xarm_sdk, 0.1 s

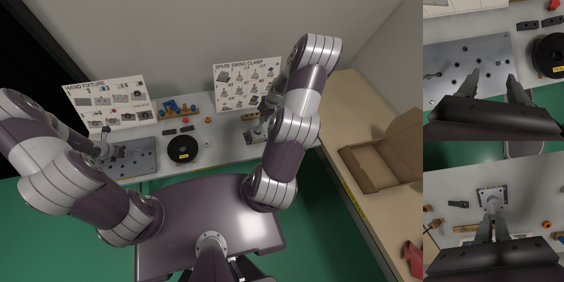R 421 -378 195, 0 1 -100, -6 100 1, 13. L 396 337 166, 36 -14 -92, -35 -94 0, 60. Base. Camera 5 -14 882, 45 -9 -89, -20 -98 0
right.set_servo_cartesian([421.2, -378.1, 195.5, 179.5, 0.3, -176.8])
right.set_gripper_position(120)
left.set_servo_cartesian([396.4, 336.8, 165.6, 179.8, -22.4, -20.5])
left.set_gripper_position(543)
base.move(0.0, 0.0, 0.0)

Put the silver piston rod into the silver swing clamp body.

right.set_servo_cartesian([418.9, -380.6, 189.5, 179.8, -0.4, -179.3])
right.set_gripper_position(3)
left.set_servo_cartesian([396.5, 337.2, 165.4, 179.8, -22.4, -20.5])
